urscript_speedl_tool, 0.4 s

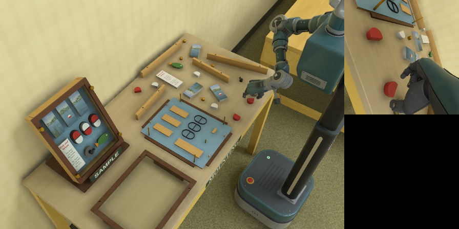R 410 1284 1172, 3 94 34, -100 0 10, 34, tips 16 13 125, 15 81 126, 6 43 74, -10 40 66, -21 39 59. Base. Camera 1326, 0 77 63, 100 0 0

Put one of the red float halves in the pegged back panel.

speedl(in_tool([0.015, 0.002, 0.035, -0.03, 0.01, -0.03]), a=5)
rq_move(198)
set_thumb([-0.002, 0.023, 0.000])
set_index([-0.003, -0.025, 0.000])
set_middle([0.000, 0.000, 0.000])
set_ring([0.000, 0.000, 0.000])
set_little([0.000, 0.000, 0.000])
set_base([0.000, 0.000, 0.000])
